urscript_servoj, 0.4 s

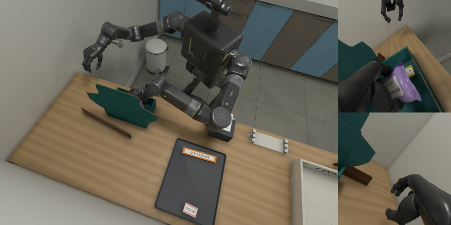R joints 44 49 -14 108 47 -69 16, 584 -322 1015, 42 7 -91, 89 15 43, 38, tips 15 20 124, 24 73 125, 6 74 125, -10 40 66, -22 39 60. L joints 87 25 -73 97 73 -68 18, 513 -20 970, 1 -1 -100, -61 79 -2, 42, tips 15 -15 124, 23 -72 125, 6 -72 126, -10 -40 65, -21 -39 58. Torso joints 247. Base. Camera 764 433 1772, -37 -32 -87, -74 67 7
servoj([0.7755, 0.8517, -0.2369, 1.8888, 0.8161, -1.1959, 0.2860]) # right
rq_move(154) # right
set_thumb([0.015, 0.020, 0.124]) # right
set_index([0.024, 0.073, 0.125]) # right
set_middle([0.006, 0.074, 0.125]) # right
set_ring([-0.010, 0.040, 0.066]) # right
set_little([-0.022, 0.039, 0.060]) # right
servoj([1.5266, 0.4411, -1.2798, 1.6873, 1.2776, -1.1817, 0.3216]) # left
rq_move(144) # left
set_thumb([0.015, -0.015, 0.124]) # left
set_index([0.023, -0.072, 0.125]) # left
set_middle([0.006, -0.072, 0.126]) # left
set_ring([-0.010, -0.040, 0.065]) # left
set_little([-0.021, -0.039, 0.058]) # left
set_torso([0.247])
set_base([0.000, 0.000, 0.0000])

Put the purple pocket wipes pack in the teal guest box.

servoj([0.7746, 0.8519, -0.2365, 1.8894, 0.8167, -1.1950, 0.2858]) # right
rq_move(153) # right
set_index([0.024, 0.074, 0.125]) # right
set_ring([-0.010, 0.040, 0.067]) # right
servoj([1.3905, 0.4279, -1.3321, 1.6309, 1.1615, -1.0567, 0.2803]) # left
rq_move(156) # left
set_thumb([0.015, -0.019, 0.124]) # left
set_index([0.023, -0.070, 0.125]) # left
set_middle([0.006, -0.071, 0.126]) # left
set_ring([-0.010, -0.040, 0.064]) # left
set_base([0.000, 0.000, -0.0001])
